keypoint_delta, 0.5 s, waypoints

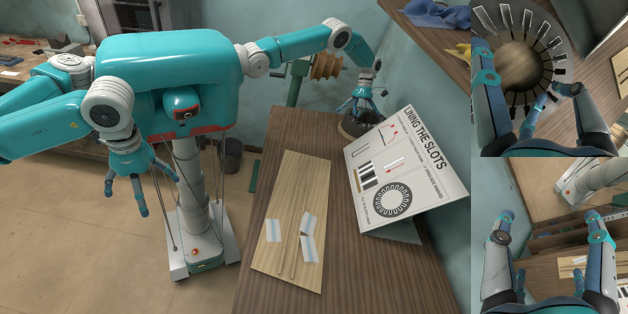R -197 421 322, 0 100 0, 95 0 31, 126, tips 0 -73 123, 72 0 123, 0 72 123, -72 0 123. L 590 604 901, -5 91 -42, -2 -42 -91, 15, tips 0 14 124, 96 0 108, 0 -14 123, -95 0 109. Base. Camera 1605, 2 71 71, 100 -3 0

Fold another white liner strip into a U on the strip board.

R500500500500500500500500500t500500500i500500500m500500500r500500500 L507469485495519538495507533i500500500m500500500r498500498 B500500500
